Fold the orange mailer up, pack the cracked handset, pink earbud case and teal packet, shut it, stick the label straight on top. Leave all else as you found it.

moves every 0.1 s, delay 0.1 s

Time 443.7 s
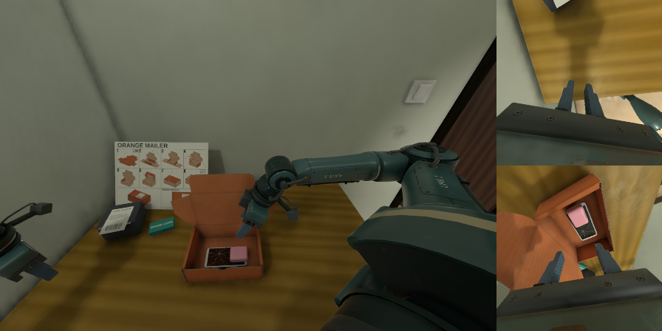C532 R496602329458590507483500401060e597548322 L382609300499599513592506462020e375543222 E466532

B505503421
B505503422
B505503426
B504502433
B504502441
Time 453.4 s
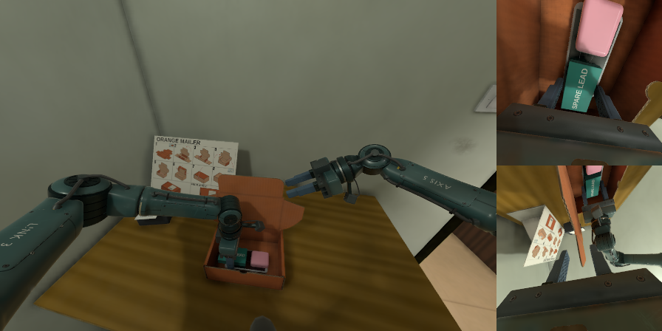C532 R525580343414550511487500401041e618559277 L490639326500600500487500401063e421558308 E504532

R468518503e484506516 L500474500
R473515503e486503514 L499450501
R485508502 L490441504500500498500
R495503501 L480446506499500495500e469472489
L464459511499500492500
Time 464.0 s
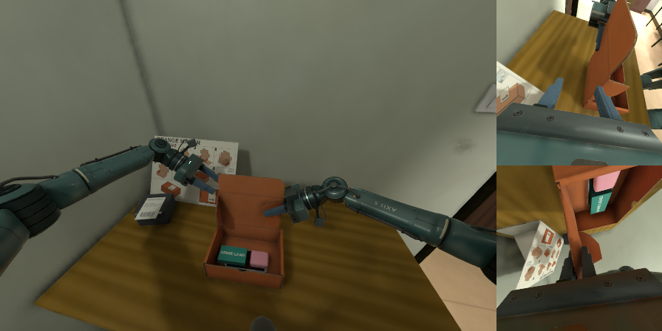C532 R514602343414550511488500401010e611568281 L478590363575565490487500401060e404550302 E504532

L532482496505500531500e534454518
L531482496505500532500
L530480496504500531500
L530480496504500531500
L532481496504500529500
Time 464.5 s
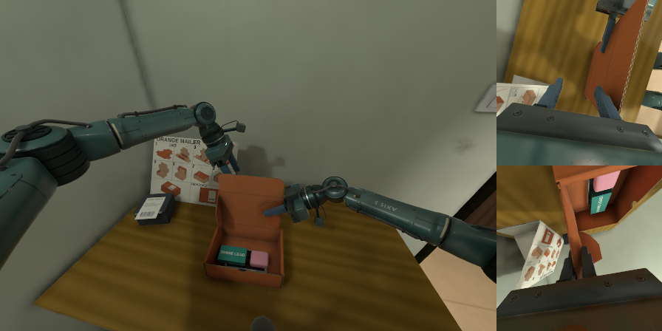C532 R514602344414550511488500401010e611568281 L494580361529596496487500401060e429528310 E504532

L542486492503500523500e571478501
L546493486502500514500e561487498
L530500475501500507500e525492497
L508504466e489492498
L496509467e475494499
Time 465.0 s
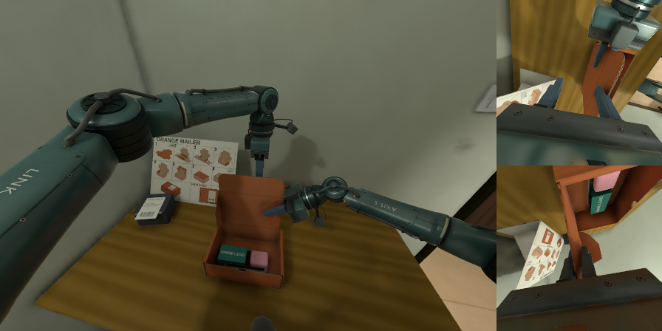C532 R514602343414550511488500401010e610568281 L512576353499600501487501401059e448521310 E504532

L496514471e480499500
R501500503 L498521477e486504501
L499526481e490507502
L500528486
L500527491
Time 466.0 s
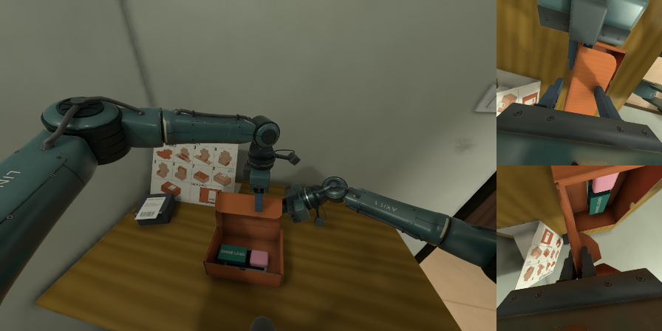C532 R514602343414550510488500401010e611568281 L510589340500600501487501401060e441524311 E504532

R504500497500504500500
R522500494
R541501495
R547505505
R539512516499499500500 L500503500
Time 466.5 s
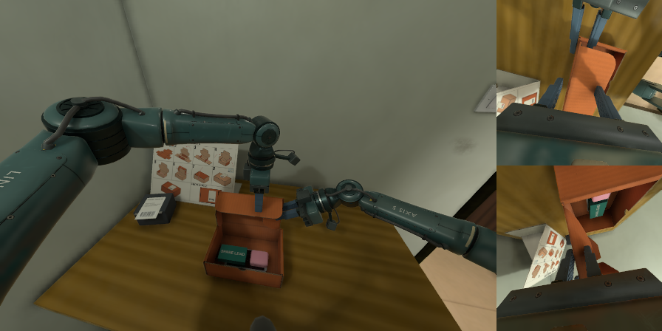C532 R528603343415550514485501401020e618567274 L510589339499600500487500401060e441524311 E504532

R514524523499493496500 L498505493500502499500
R491535525500486492500 L497507484500503499500
R475540522500482490500 L495511476
R471542515500481490500 L494515472e490499499
R469542505500486492500 L494519470e491500499
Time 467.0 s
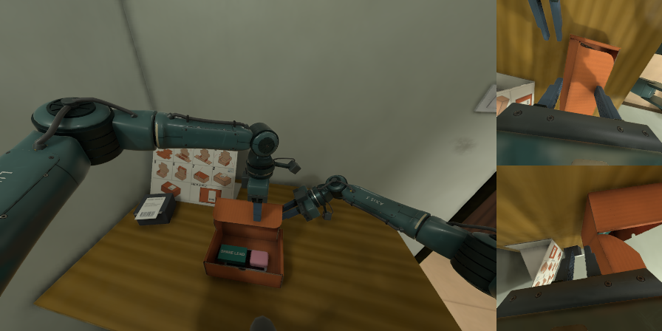C532 R524620353421560493509500400020e598573289 L509593330500600501485501401060e437524310 E504532

R471540497501492495500 L495521472e494502500
R481527492501497497500 L497523477
R493510492 L498525483
R500501495 L499526492
L500525499
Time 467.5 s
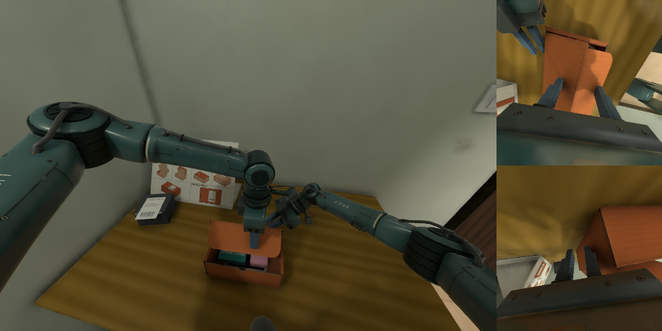C532 R516631351424564488516501401020e590576292 L507604320500600501484501401061e435527311 E504532

L500523504500500500500
L500519506501500500500
L500512506
L500506505501500500500
R499500499
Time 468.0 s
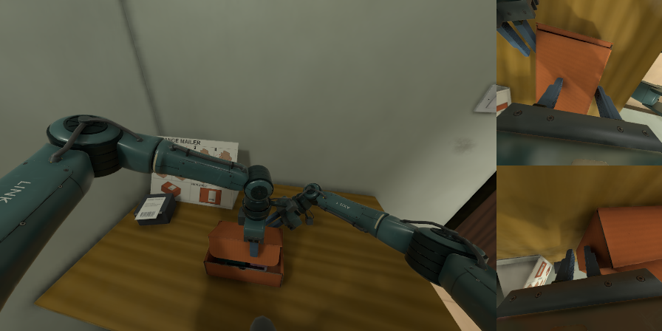C532 R516631351424564489515501401020e590576292 L507611321500600501484501401061e436531312 E504532

hold
hold
L501502506
L502504508
L501507506503500499500
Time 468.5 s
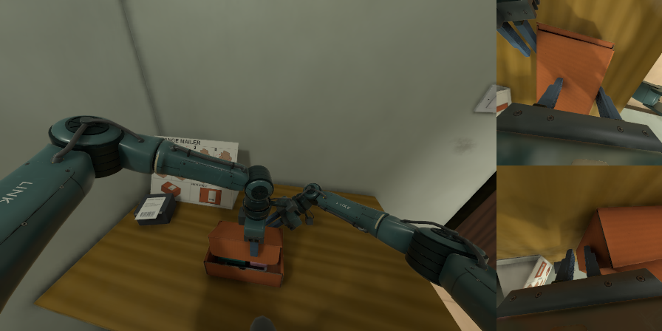C532 R516631351424565489515501401019e590576292 L507612321500600500484500401061e437531312 E504532

L501510503505500499500
L500512501506499499500e502499500
L500514499506500499500e503499500
L499515498506500499500
L499514497506500499500
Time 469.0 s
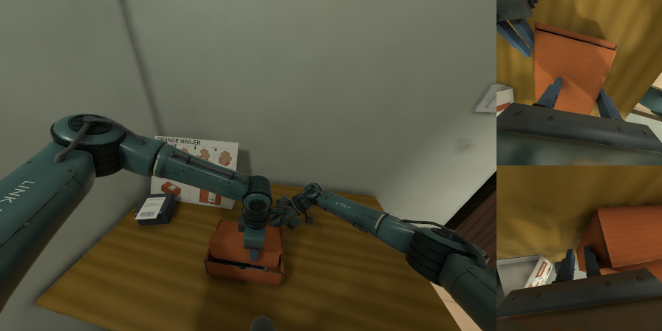C532 R516631351424565489515501401019e590576292 L507616320501599511484511402062e438530312 E504532

L499510499
hold
hold
L500503502
L500503501499500500529
L500502497498500500500
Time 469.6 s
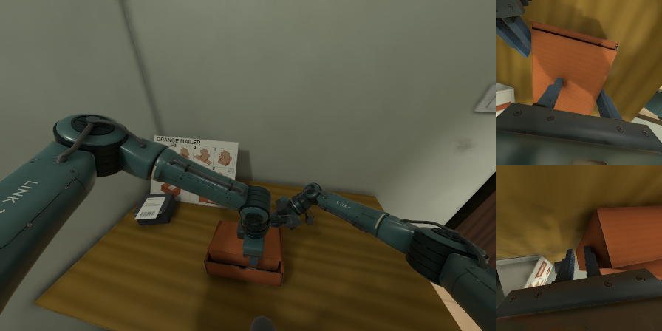C532 R516631351424565489515501401019e590576292 L507618319502599515485515402061e438530312 E504532

L499501494497500500500
L499500493
L499503493
L500507494
L500511496
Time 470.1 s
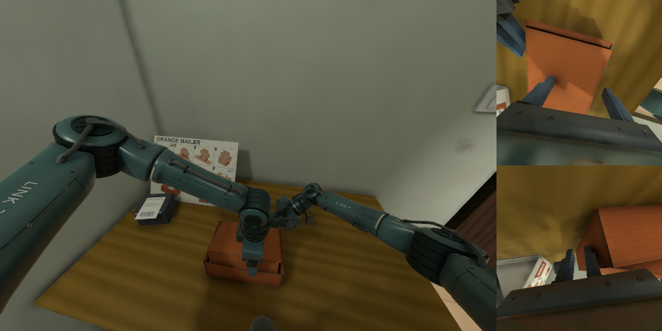C532 R516631350424564488516501401020e590576292 L507619316502599513485513402091e438531312 E504532

L500514496
L500515497
L500513499
L500510500
L500506500
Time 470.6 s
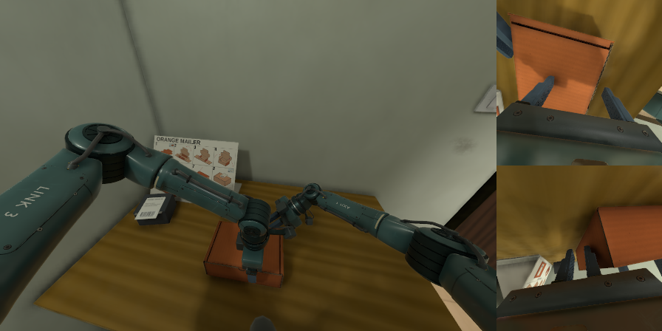C532 R516631350424564488516500401020e590576292 L507625315502599513485513402090e439535313 E504532

hold
hold
R516482508499500500510 L498479500499500500460e495484497
R531463515 L492457502500500500460e485469493
R540451516502498498500 L473459508507499499460
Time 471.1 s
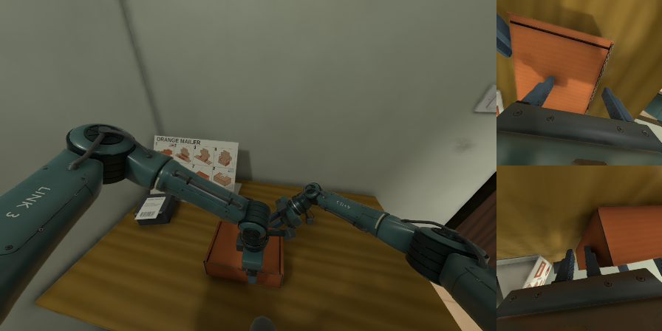C532 R520626352424564488516500401025e593572292 L506620315502599514485514402084e436528311 E504532

R537455510503495496500 L452479512512498498460
R525469496507488490500 L440497516515498497460
R513483483511481484500 L437504518517498497500
R506491474513478481500 L438506518517497497500e434516473
R505493474514478480500 L439506518517497497500e428534464
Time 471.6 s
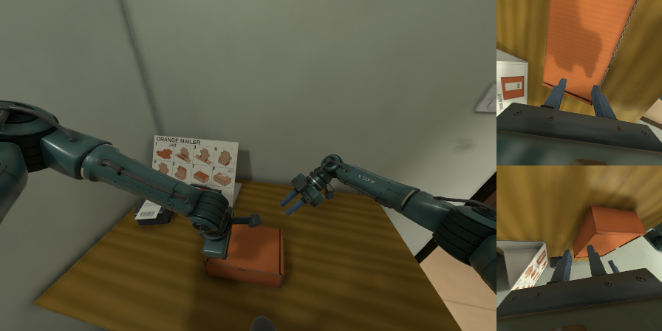C532 R533609351439578483536508407030e600560292 L480613322506593537489537408039e407526301 E504532

R505494474514477480500 L438507518517497497500e427543452
R504494475513477480500 L438506517517498497500e436540441
R505494475513478481500 L437504516517497497500e445533433
R505493476513478481500e501489500 L437504515517497497500e455527427
R505492477513477481500e499477502 L436503514517497498500e466518428
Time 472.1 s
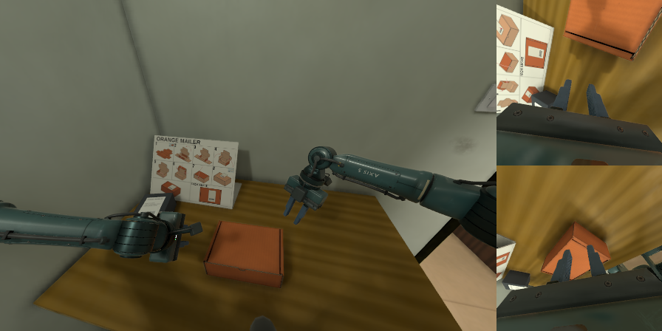C532 R536606337478597489572509431030e603550292 L448615331509577563497563423030e375545270 E504532

R504493479512479482500 L435503514517497498500
R503495486508487488500 L435503516518497497500
R501498494502495495500 L438505517517498497500
L449515523514498498500
L463523528510499499500
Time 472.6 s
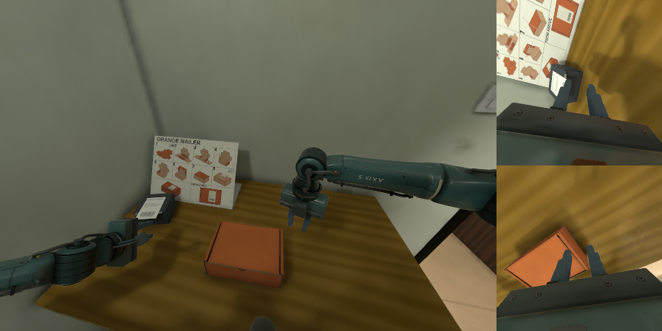C532 R537604330500600500587500451030e602543293 L415618339509555583503583445030e368548247 E504532

L481518521
L494506508
hold
R500500500
L500499503
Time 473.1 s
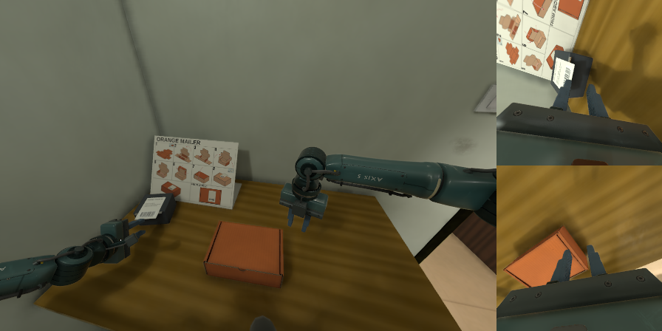C532 R537604330500600500587500451030e602543293 L408624346509550586504586450030e369549251 E504532

L498498511
L496496520501500499500
L496497523
L497499519
L499500511
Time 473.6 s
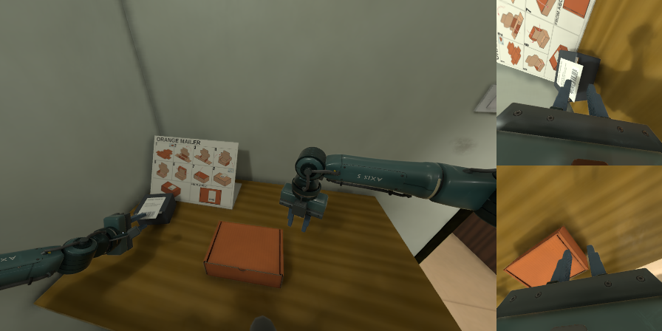C532 R537604330500600500587500451030e602543293 L407623353510549587505587451030e370550256 E504532

L500500504
hold
hold
L500500500500500500470
hold
hold
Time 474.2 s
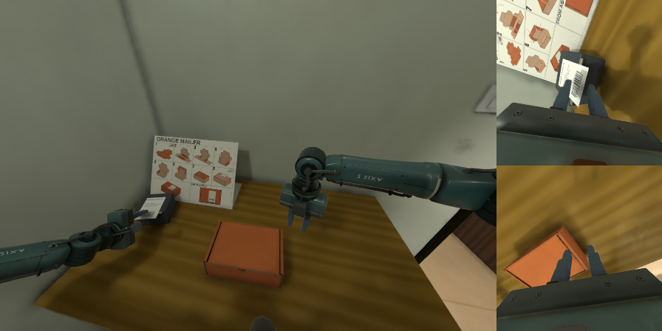C532 R537604330500600500587500451030e602543293 L407623355510549587505587451024e370550257 E504532

hold
hold
hold
L500503501499499500500
L500502501
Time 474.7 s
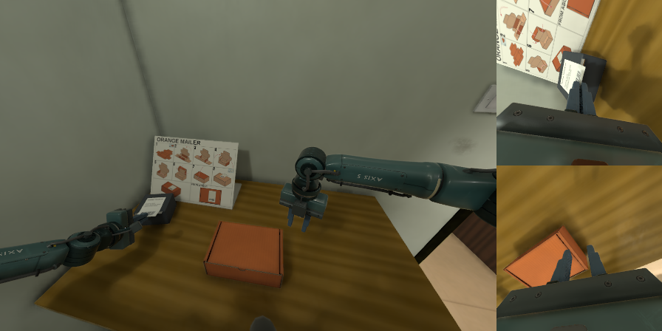C532 R537604331500600500587500451030e602543293 L407622356509548587504588452002e370550257 E504532

L500498501
L500490500
L500481501
L500464508
L501454515
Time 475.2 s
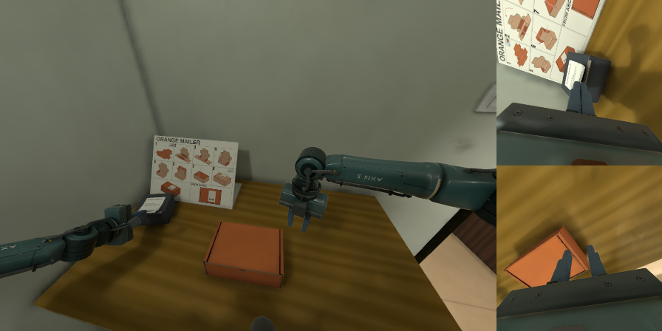C532 R537604330500600500587500451030e602543293 L407615356509549587505587450000e369547253 E504532

L514455514500502499500
L529466505
L543480493500503500500
L551493484500504500500
L554501480500504500500e504499519
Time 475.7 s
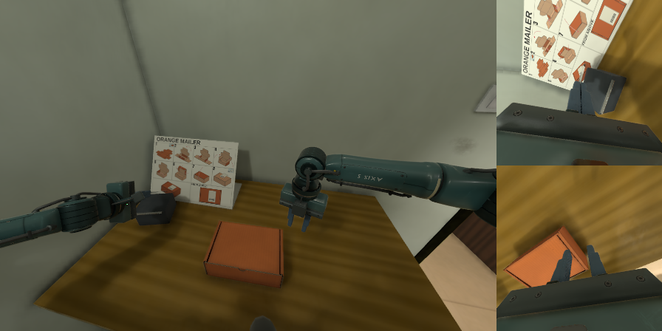C532 R537604330500600500587500451030e602543293 L420598358512549586503587450000e370546255 E504532

L555502480500504500500e508498527
L555501481500505500500e511498531
L555503482500505500500
L556503483500504500500
L556504484500504500500
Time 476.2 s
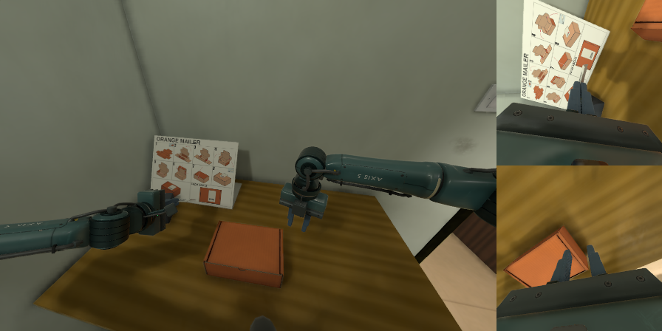C532 R537604330500600500587500451030e602543293 L448598348519549585499587450000e376545272 E504532

L556504484500504500500
L556504485500504500500e536506547
L556504484500504500500e541507546
L556503482500505500500e544510541
L553501478500504500500e545512536
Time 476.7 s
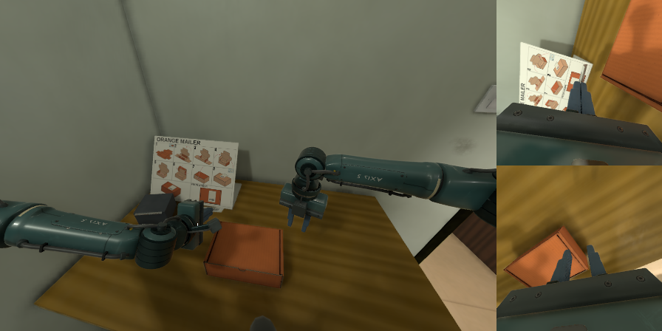C532 R537604330500600500587500451030e602543293 L477601339525549584496587451000e395550295 E504532

L552498474500504500500e548510533
L551498471500505500500
L547497473500504500500
L530498483
L512499493500501500500
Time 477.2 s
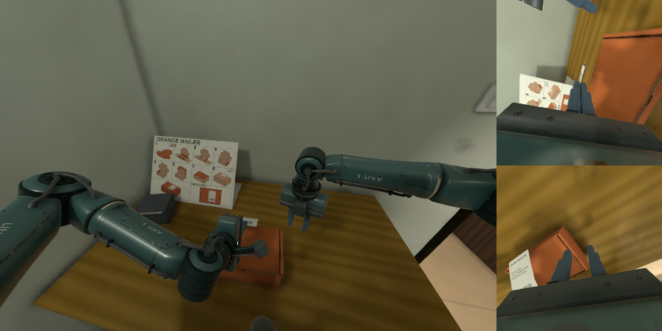C532 R537604330500600500587500451030e602543293 L503600326531549582493587451000e419556308 E504532

hold
hold
hold
hold
R482505505500495500500 L500509498
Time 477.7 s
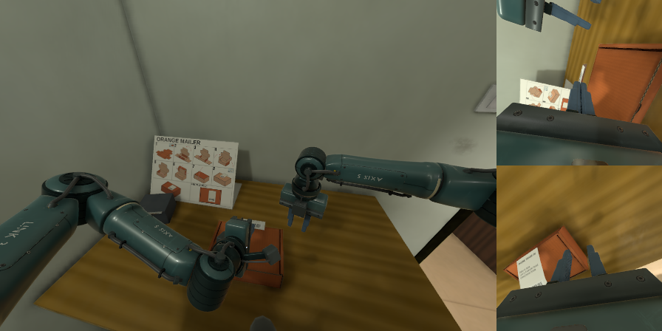C532 R537604330500600500587500451030e602543293 L504600325531549582492587451000e419556308 E504532

R465510509500489500500 L500518495
R455512512500486500500 L499522492e506511500
R457512512500486500500 L498521490500500501500e505511500
R458512511501486501500 L499520489
R460513510501487501500 L498520489
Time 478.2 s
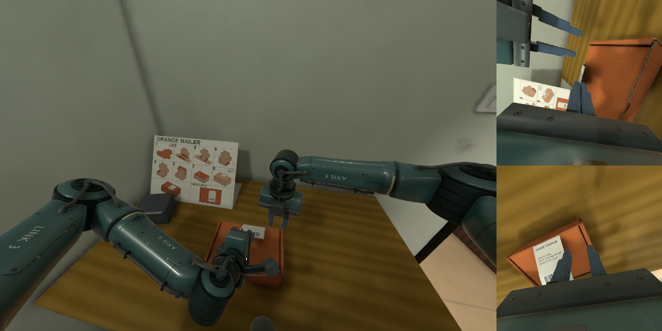C532 R519609335501600500595499470030e583547302 L504608322530549582492587451000e421562308 E504532

R466516509500489500500 L498521490
R474519507500492500500 L498520492
R485521504 L500512495
R494521501 L500505498
R500518500
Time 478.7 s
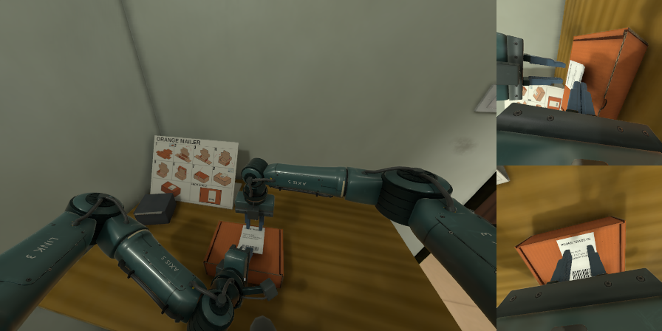C532 R506618339500600500599500484030e571553304 L503617318530549582492587451000e423568306 E504532

R501514500
R500508500
R500505500500499500500
hold
R500505500500500500500
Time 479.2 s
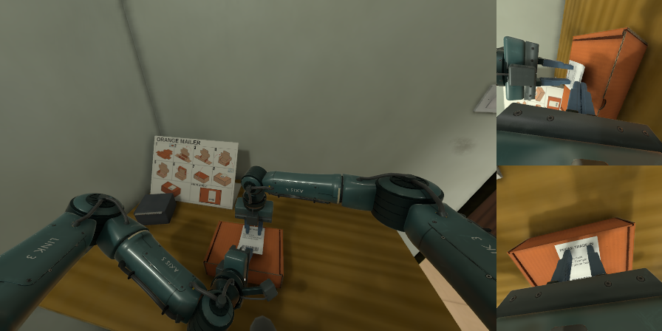C532 R506622339500600500599500484030e571554304 L503617318530549582492587451000e422568306 E504532

hold
hold
R500503500 L500500500499500500514
L500499497
L498498487500500500500
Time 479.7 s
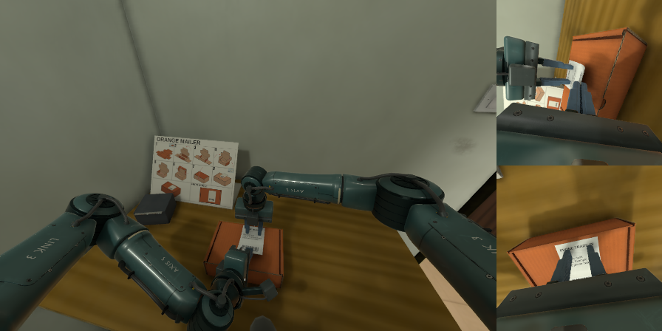C532 R506622339500600501599500484030e571554304 L503617318531549581492587450010e422568306 E504532

L496498475e506507500
L493501471500502499500e503508498
L491506473500505498500e495508495
L488517483499508495500e473511486
L488524491498511493500e455510477
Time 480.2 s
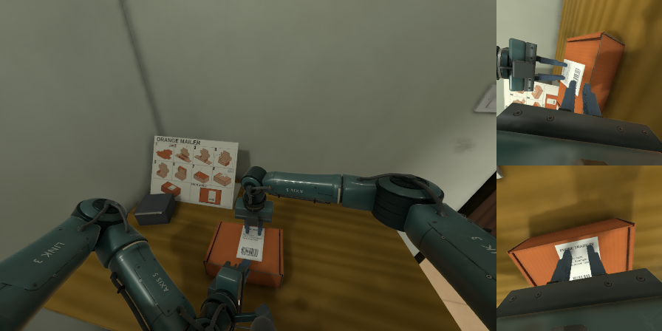C532 R506622339500600501599500484030e571554304 L500618306536549580492587451014e419573304 E504532

L486528496499513493500e448508470
R500502499 L487526497499513493500e452505468
R499503491 L492517503499508496500e469502477
R497503482 L498506509e486499490
R497503476 L501500508
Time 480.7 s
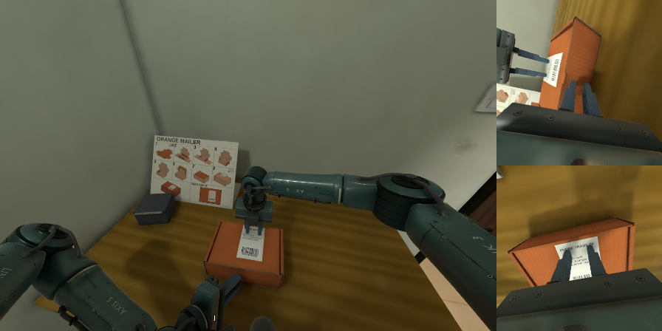C532 R505622337500600501599500484030e572554304 L495629305554545571492587451014e400575291 E504532

R497503476 L501500505500500500500
R496503476
R496503476 L501501503
R496503475
R496503475
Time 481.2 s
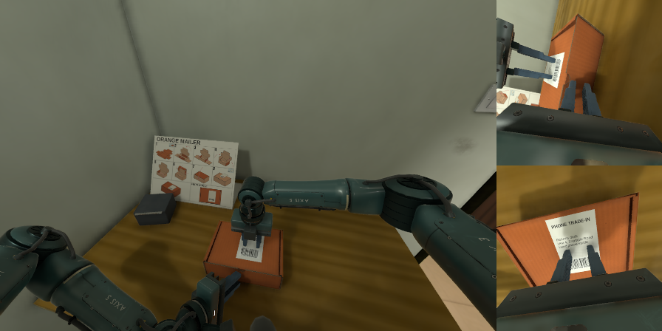C532 R504623326500600502599500484030e574554304 L495629306554545571492587451014e400575291 E504532

R496503475
R497503477
R498503485
hold
hold
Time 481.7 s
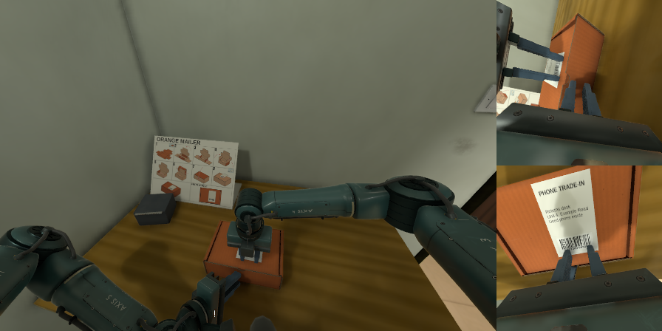C532 R502623316500600501599500484030e575554303 L495630306554545571492587451014e400575291 E504532

hold
R501484499499500500540 L490490491500500500540e484500486
R504466498 L479481485500500500540e469495475
R513457496 L469486494500500500540e460487466
R523463491 L465497511500500500535e462479466
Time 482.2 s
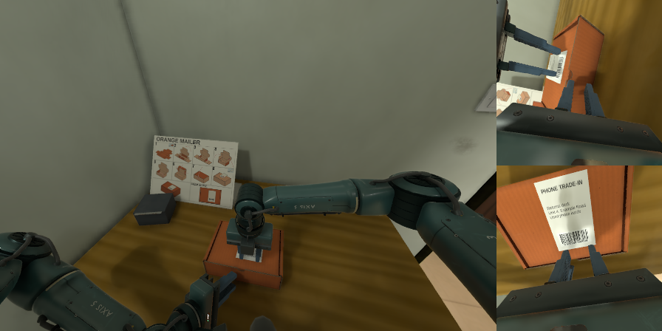C532 R503614315500600501599500484044e578549303 L489625303554545571492587451030e390573283 E504532

R531468489 L464506523
R534472487 L467508525
R536474486 L479505517
R534477487
R521485492
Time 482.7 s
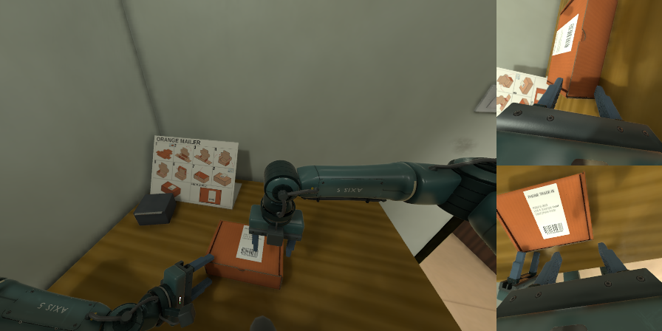C532 R520599309500600501599500484070e596541296 L475627312554546571492587451060e379564272 E504532

R508495497
hold
hold
hold
hold
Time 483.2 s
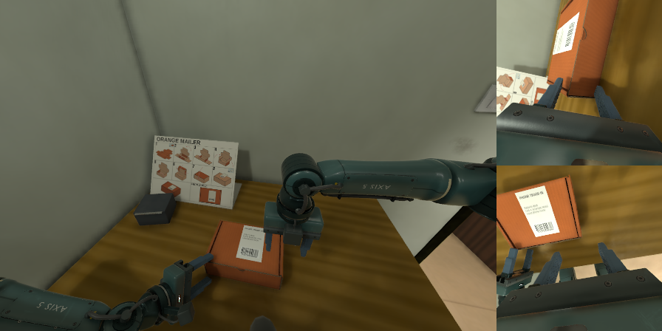C532 R523596307500600500599500484070e598540295 L475627312554546571491587451060e379564272 E504532

L481496502500500500510
L461491504
L450487505
L453487505500500499500
L453487505
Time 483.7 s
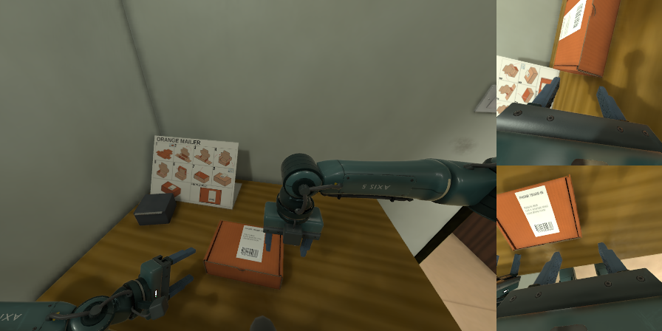C532 R523596307500600500599500484070e598540295 L457622314554545571492587451070e370553254 E504532

L456489505
L470493503
hold
hold
hold
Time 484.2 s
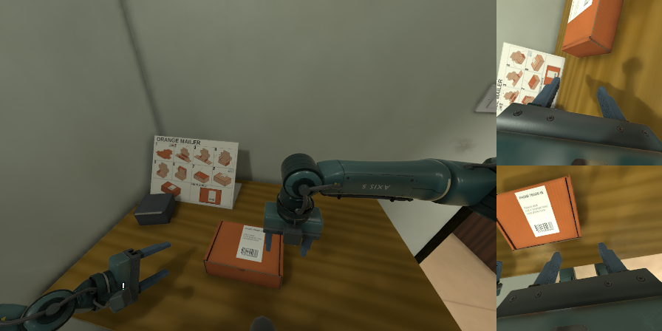C532 R523596307500600500599500484070e598540295 L445619315554545571492587450070e367547241 E504532

hold
hold
hold
hold
hold
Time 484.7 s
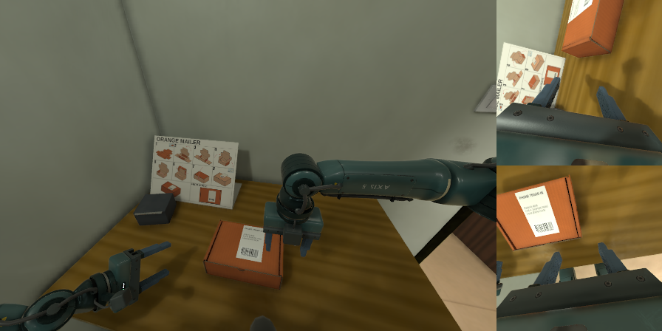C532 R523596307500600500599500484070e598540295 L445619315554545571492587451070e367547241 E504532

hold
hold
hold
hold
hold
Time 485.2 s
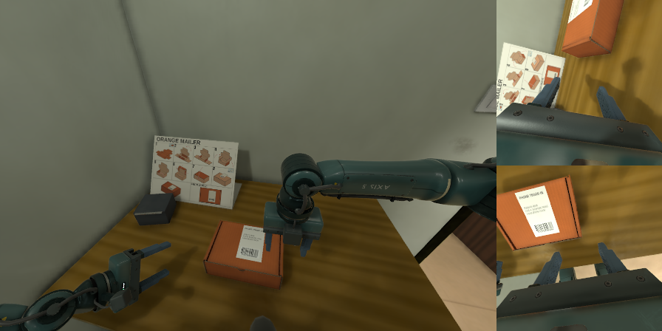C532 R523596307500600500599500484070e598540295 L445619315554545571492587451070e367547241 E504532

done
